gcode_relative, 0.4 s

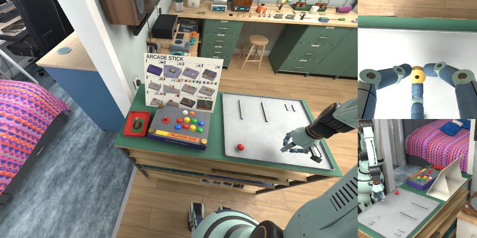R 355 -249 68, 1 -1 -100, 48 88 0, 20, tips 0 -18 146, 16 9 146, -16 9 146. Base. Camera 42 219 673, 56 7 -83, 13 -99 0

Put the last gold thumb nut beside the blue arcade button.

G91 G1 X38.3 Y97.0 Z11.5 A0.0 B0.3 C29.4 S5.2
M100 (thumb) 0.0 2.8 -1.8
M100 (index) -3.3 -1.2 -1.3
M100 (middle) 2.8 -1.4 -1.9
